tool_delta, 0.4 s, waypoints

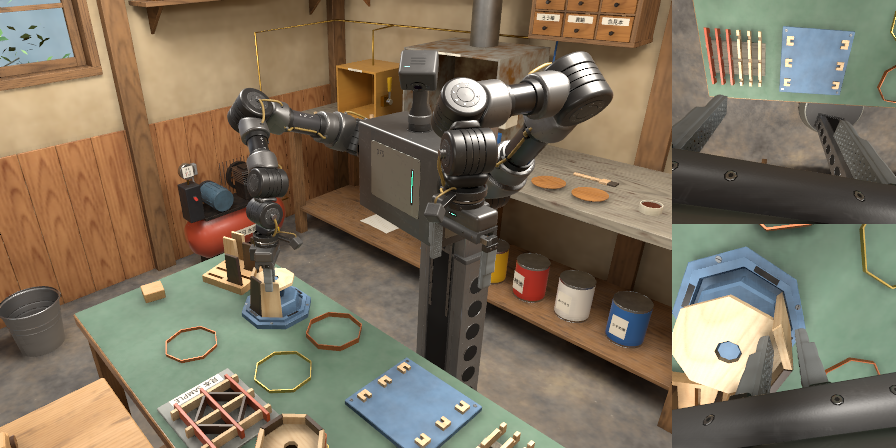R -205 797 1222, -1 100 -8, -7 -8 -99, 24. L 198 496 804, 0 100 0, -53 0 85, 110. Base. Camera 920, -2 45 89, 100 3 0

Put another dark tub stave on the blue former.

R493493475500500502500 L500500500 B500500500
